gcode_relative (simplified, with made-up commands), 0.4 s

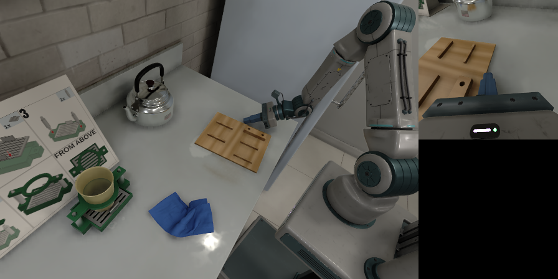R 514 -103 18, 67 47 -57, 58 -81 1, 0. Camera 228 601 646, 37 -58 -73, -73 -67 16

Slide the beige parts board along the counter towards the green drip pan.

G91 G1 X-1.4 Y5.0 Z0.1
